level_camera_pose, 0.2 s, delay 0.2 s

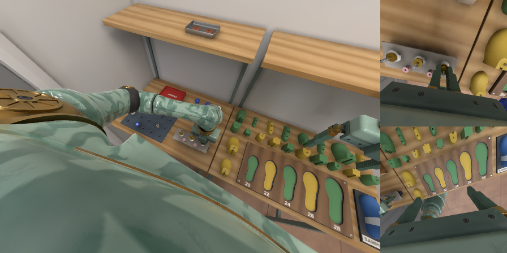R 402 339 113, 0 100 0, 84 0 -54, 110. L 65 566 255, 0 100 1, 90 0 -44, 14. Base. Head 32 59. Camera 631, 0 86 51, 100 0 0
R601585278500600500584500446110 L516642314500600501590500456014 B500500500 E500500

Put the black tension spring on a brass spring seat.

R600585278 L516642314500600501590500456029
